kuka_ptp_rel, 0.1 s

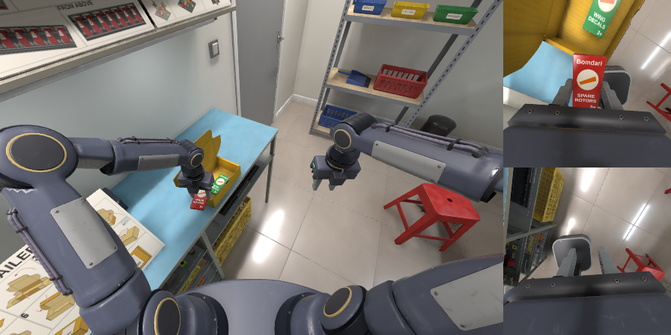R joints 46 14 63 110 -36 69 31, 400 -220 263, 9 0 -100, 0 -100 0, 40. L joints 14 36 25 104 -47 55 32, 459 191 122, 1 4 -100, -14 -99 -4, 51. Torso joints 586. Base. Head 0 49. Camera 51 0 747, 66 0 -75, 0 -100 0

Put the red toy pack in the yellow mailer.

L: PTP_REL {A1 -0.81, A2 3.22, A3 0.70, A4 -5.23, A5 -0.68, A6 2.28, A7 -4.35}
L: GRIP(47.1)
